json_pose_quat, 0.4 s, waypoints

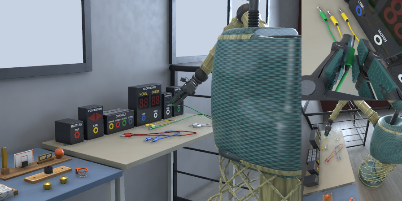R 840 -357 143, 36 63 -68, 87 -50 -1, 14. Base. Camera -849 1317 515, 74 -65 -15, -66 -75 0
{"arm": {"position": [0.840, -0.357, 0.143], "rotation": [0.201, -0.795, -0.459, -0.342], "gripper": 0.014}, "base": [0.000, 0.000, 0.000]}

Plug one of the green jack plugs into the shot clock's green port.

{"arm": {"position": [0.874, -0.484, 0.137], "rotation": [0.118, -0.876, -0.272, -0.381], "gripper": 0.000}}
